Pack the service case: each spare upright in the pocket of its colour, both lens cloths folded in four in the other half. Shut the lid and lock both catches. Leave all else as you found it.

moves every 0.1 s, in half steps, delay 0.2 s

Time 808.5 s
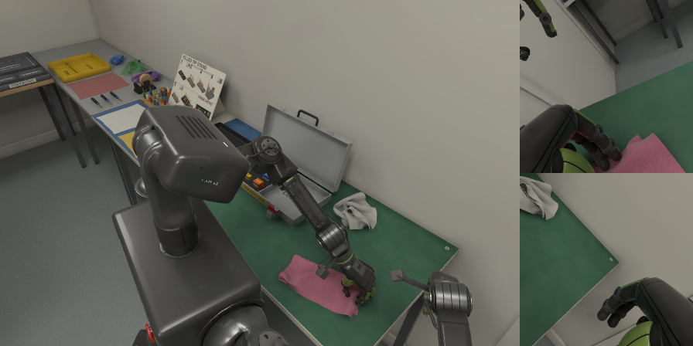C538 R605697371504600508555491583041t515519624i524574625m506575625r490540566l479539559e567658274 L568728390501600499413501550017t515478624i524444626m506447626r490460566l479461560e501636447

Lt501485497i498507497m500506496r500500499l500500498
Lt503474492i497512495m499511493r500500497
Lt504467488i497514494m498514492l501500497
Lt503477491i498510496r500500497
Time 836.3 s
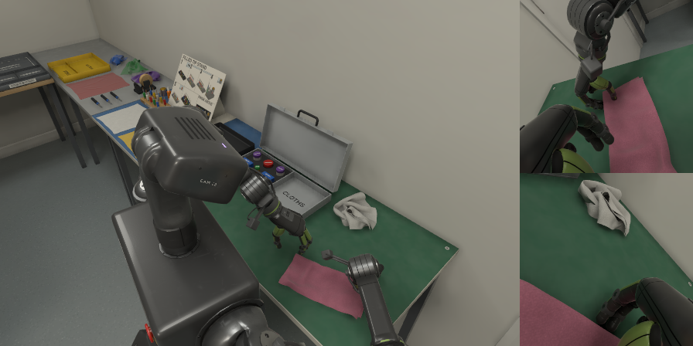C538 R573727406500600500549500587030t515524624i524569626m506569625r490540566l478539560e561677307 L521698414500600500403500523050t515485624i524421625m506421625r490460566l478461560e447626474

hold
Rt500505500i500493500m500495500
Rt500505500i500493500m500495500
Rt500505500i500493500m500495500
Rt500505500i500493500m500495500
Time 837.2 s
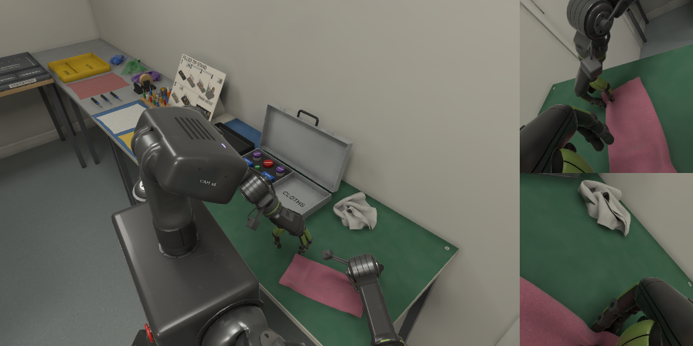C538 R573727406500600500549500587009t515532625i524554627m506557626r490540566l478539560e562677307 L521698414500600500403500523050t515485624i524421625m506421625r490460566l478461560e447626474

Rm500495500
Rt501502499m500495500
Rt501505498i499498499m500498499
Rt502517495i497492497m499494496r500500499l501500499
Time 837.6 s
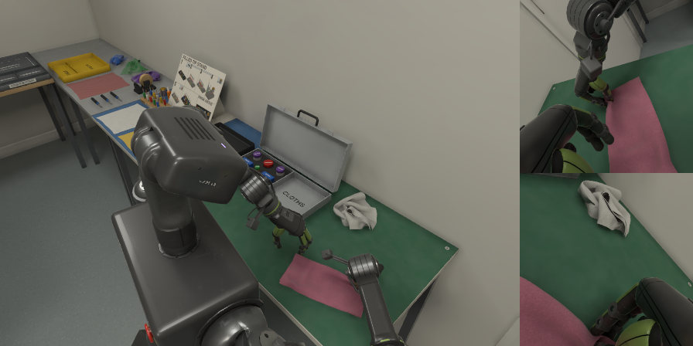C538 R573727406500600500549500587002t514535625i525551626m507552626r490540566l478539560e562677307 L520698414500600500403500523050t515485624i524421625m506421625r490460566l478461560e447626474

Rt503528489i496487495m498489493r500500497l501500497
R499500496t505535484i495483492m498486491
Rr500500497l501500497
Rr500500497
Rr500500497l500500498
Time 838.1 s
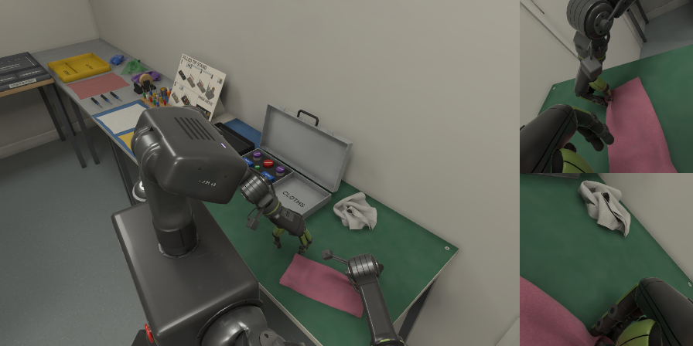C538 R573727406500600500549500587000t513536625i524550626m504550625r490540563l479539557e562677307 L521698414500600500403500523050t515485624i524421625m506421625r490460566l478461560e447626474

Rr500500497l500500498
Rl500500498
Rr500501497l500501498
Rl500501498
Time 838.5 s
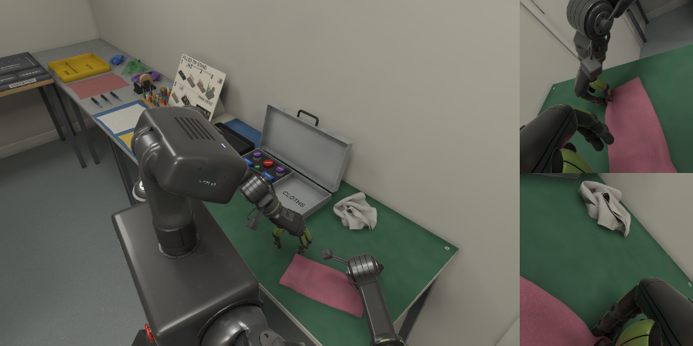C538 R572727406499600500549500587000t513537624i522551626m507551625r490540559l479539554e561677307 L520698414500600500403500523050t515485624i524421625m506421625r490460566l478461560e447626474

hold
R501502496r499501499l500501499
hold
Rr500501499l500501499
Rr500502499
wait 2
R506498492499502498500
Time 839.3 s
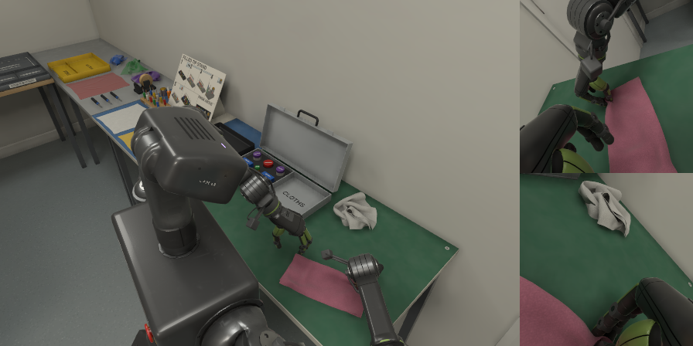C538 R572727406499600500549500587000t513537624i522551626m507551625r490543556l478542551e561677307 L520698415500600500403500523050t515485624i524421625m506421625r490460566l478461560e447626474

R513496486499504498500
R519496478499508498500
R522496473500510500500
R523496469500512500500
R522496467502512499500
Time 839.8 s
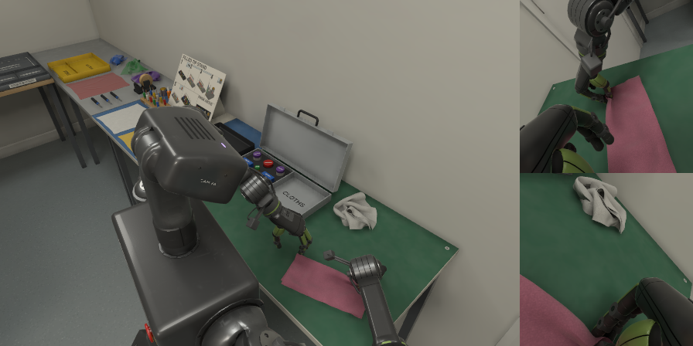C538 R575726404500600500552500585000t513537624i522551626m507551625r490543556l478542551e562677306 L521698415500600500403500523050t515485624i524421625m506421625r490460566l478461560e447626474

R522498467502512499500
R522500467500512500500
R523502464498512501500
R524498466500512500500
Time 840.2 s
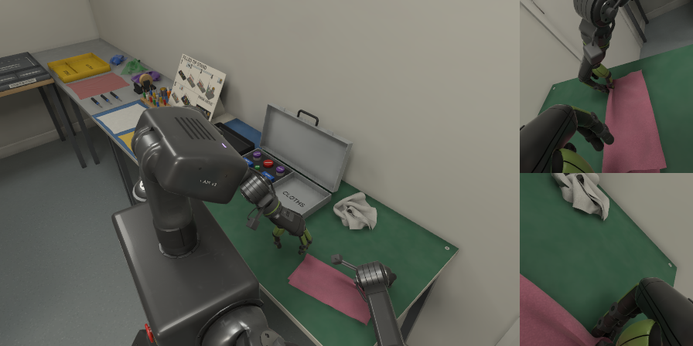C538 R580726398501600501559499580000t513537624i522551626m507551625r490543556l478542551e562676300 L521698414500600500403500523050t515485624i524421625m506421625r490460566l478461560e447626474

R522498467500512500500
R522498467500512500500
R524498466500512500500
R523498469500512500500
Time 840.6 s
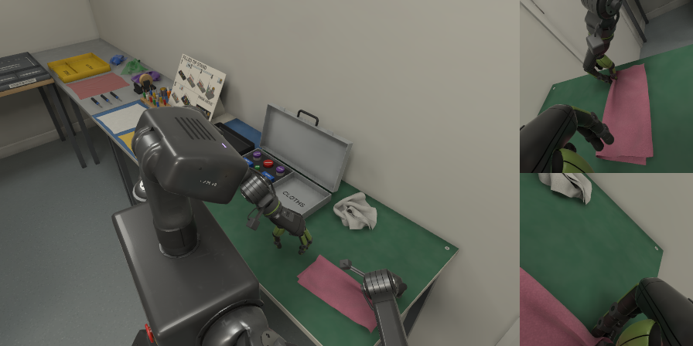C538 R585726391500600500566500575000t513537624i522551626m507551625r490543556l478542551e563675295 L521698414500600500403500523050t515485624i524421625m506421625r490460566l478461560e447626474

R519498472500510500500
R516498475500508500500e496504485
R513498480500508500500
R508498485
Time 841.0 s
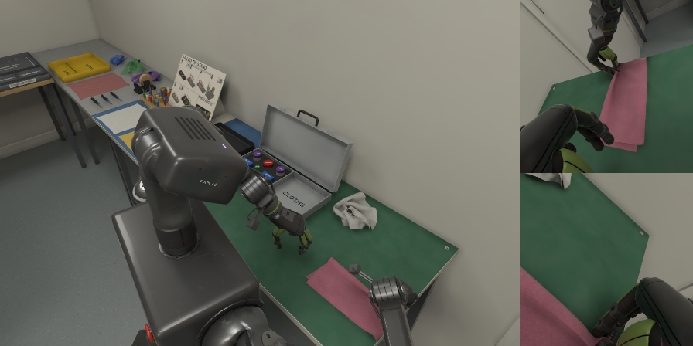C538 R590726384500600500572500569000t513537624i522551626m507551625r490543556l478542551e563674290 L521698414500600500403500523050t515485624i524421625m506421625r490460566l478461560e447626474

R504496493499502498500
hold
hold
hold
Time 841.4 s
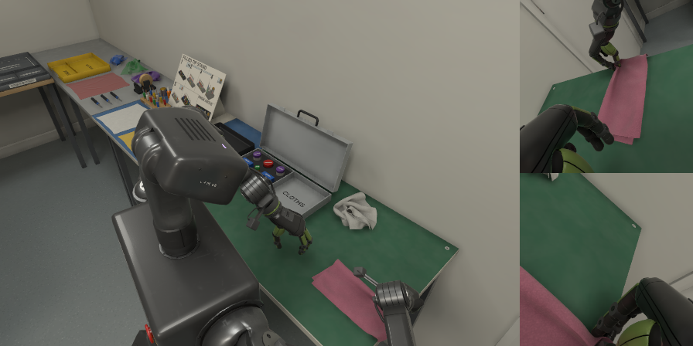C538 R592726381500600500575500566000t512537624i522551626m507551625r490543556l478542551e562675288 L521698414500600500403500523050t515485624i524421625m506421625r490460566l478461560e447626474

hold
R501498496500498500500
R504498491500496500500
R508498485501494502500
R508496485502492501500
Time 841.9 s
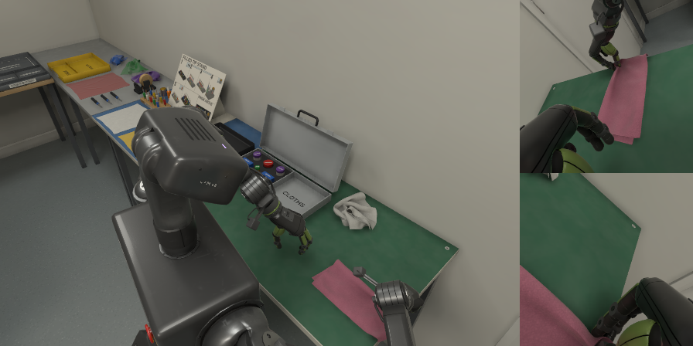C538 R592726381500600500575500567000t512537624i522551626m507551625r490543556l478542551e562675288 L521698414500600500403500523050t515485624i524421625m506421625r490460566l478461560e447626474

R507496488502492499500
R504498491500494500500
hold
hold
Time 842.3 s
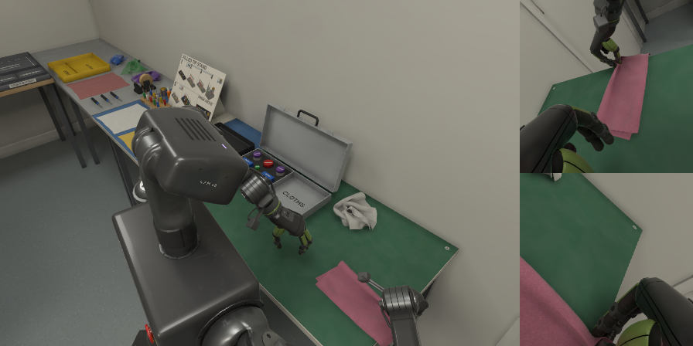C538 R594726379500600501571500570000t513537624i522551626m507551625r490543556l478542551e563673285 L521698414500600500403500523050t515485624i524421625m506421625r490460566l478461560e447626474

hold
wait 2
Rt506529487i497486494m498488493r500500501l500500501
R500496500t504512495i501502500m499501498r500498503l501498502
R502494499t503492500i503515500m499515500r500499505l501497505
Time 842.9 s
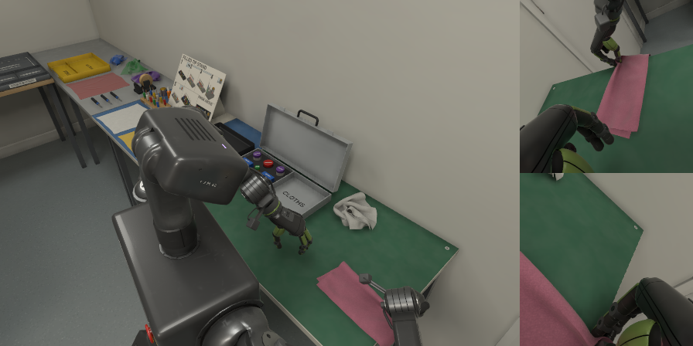C538 R595726378500600500570500571000t512537624i522551626m507551625r490543556l478542551e563673285 L521698414500600500403500523050t515485624i524421625m506421625r490460566l478461560e447626474

R502492501t502484501i503519500m500518501r500499505l501498507
R502494501t501480501i501517499m500517501r500499504
Rt500490500m500508500r500500502
Ri500502500r500500502l500500502
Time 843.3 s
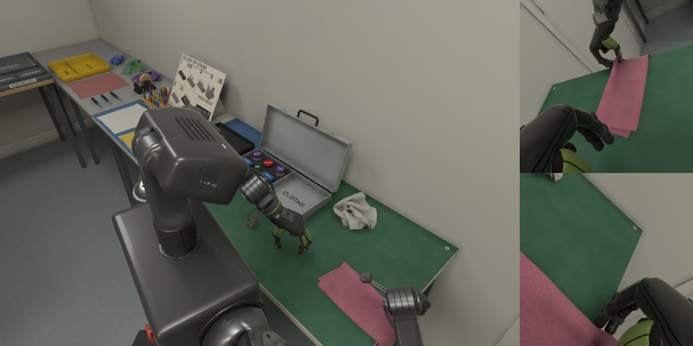C538 R595725379500600500570500571025t515527625i524567626m507567625r490541562l479539557e563672285 L521698414500600500403500523050t515485624i524421625m506421625r490460566l478461560e447626474

Rr500500502l500500501
Rr500500502
hold
Rr500499501
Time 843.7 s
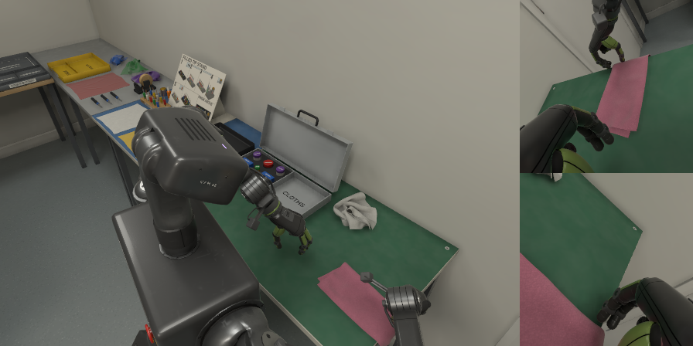C538 R595725379500600500570500571036t515521624i524572626m507572625r490541565l479539560e563672285 L521698414500600500403500523050t515485624i524421625m506421625r490460566l478461560e447626474

Rr500499501
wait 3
R499492498e499488502
R498486499
R498480499
R495480497
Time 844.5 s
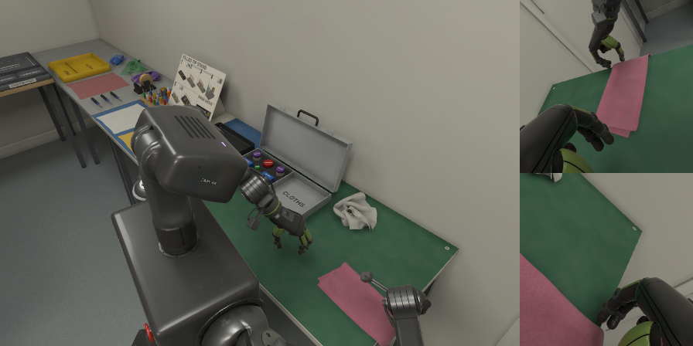C538 R595724379500600500570500571036t515521624i524572626m507572625r490540566l479539560e563671285 L521698414500600500403500523050t515485624i524421625m506421625r490460566l478461560e447626474

R498474499
R498474499
R499480498
R499488498
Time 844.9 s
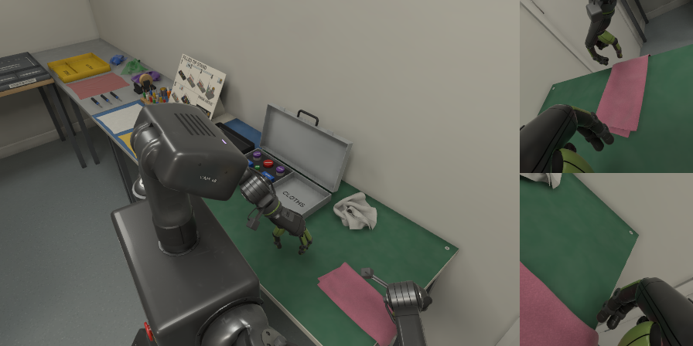C538 R595720379500600500570500571036t515521624i524572626m507572625r490540566l479539560e564669285 L521698414500600500403500523050t515485624i524421625m506421625r490460566l478461560e447625474

R499494498
hold
hold
R499496496498506501500t500494500i500506499m500506500 L497498503499500498500
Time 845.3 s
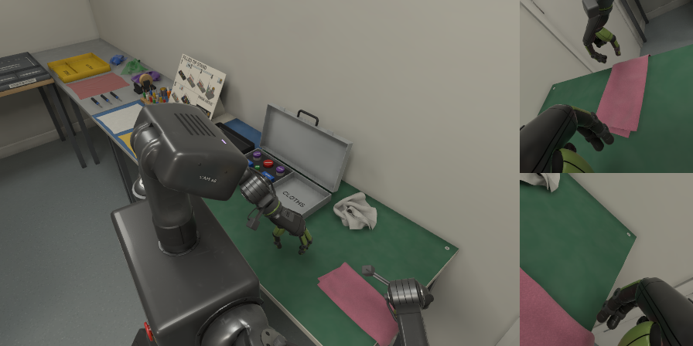C538 R595718379500600500570500571036t515521624i524572626m507572625r490540566l479539560e565668285 L521698414500600500403500523050t515485624i524421625m506421625r490460566l478461560e447625474

R498494494497514503500t500493500i500508499m500507500 L494498510499502496500
R498492494497520505500i500506500 L490498515499504496500
R500492492498524507500 L489498520499504496500
R499492490498528507500 L487498522496504495500
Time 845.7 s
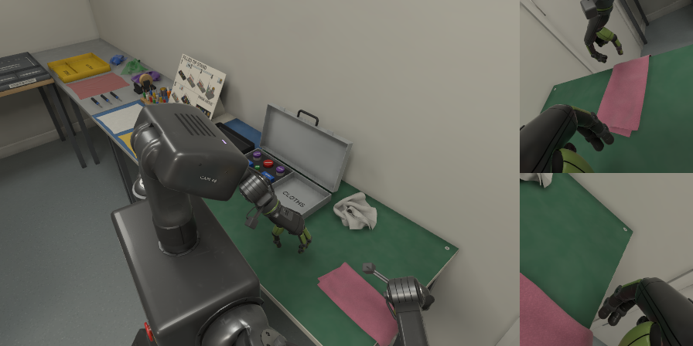C538 R595717378498600499575502566047t515516624i524578625m507578625r490540566l479539560e565668285 L520698416501600499403501524050t515485624i524421625m506421625r490460566l478461560e445625474

R499492490496528507500 L486500523496506495500
R501492489496528507500 L486500523498506494500
R501492489496530507500 L488498524498506494500
R501492489496530507500 L490498524499506496500
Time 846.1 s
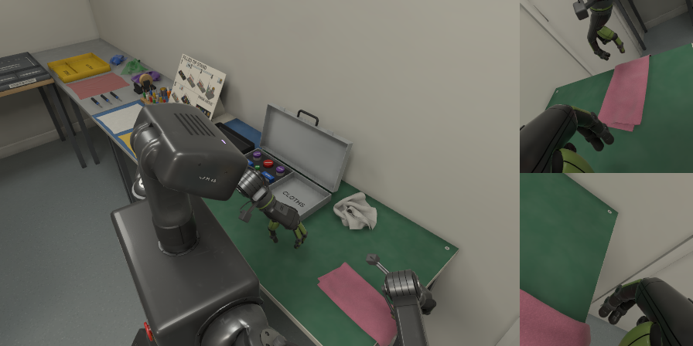C538 R595716376492600497586508550050t515514624i524579626m507579625r490540566l479539560e565669288 L518698421505600497404505528050t515485624i524421625m506421625r490460566l478461560e436625474

R501492489496530507500 L487498522499506496500
R501492487496530507500 L487498522496506495500
R499494488496528509500 L487498522496506495500
R499494490496528509500 L487498522498506494500e465510493
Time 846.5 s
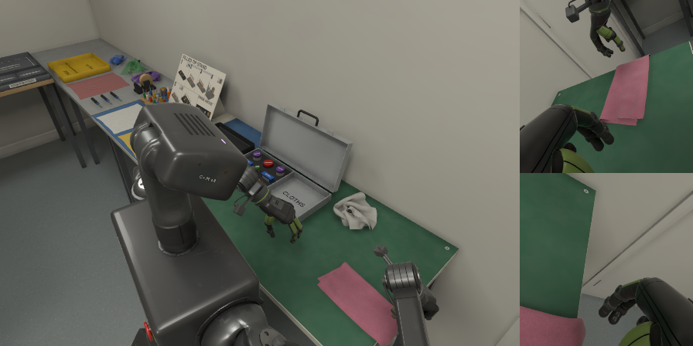C538 R595715374486599497595515529050t515514624i524579626m507579625r490540566l479539560e565669291 L515698426508600496406509532050t515485624i524421625m506421625r490460566l478461560e429625473

R501496489498528509500 L487500522498506494500
R501498489501528510500e495510512 L486500525498504494500
R499502490504528513500 L488498524498504494500
R497506490506526515500 L487498522499506496500
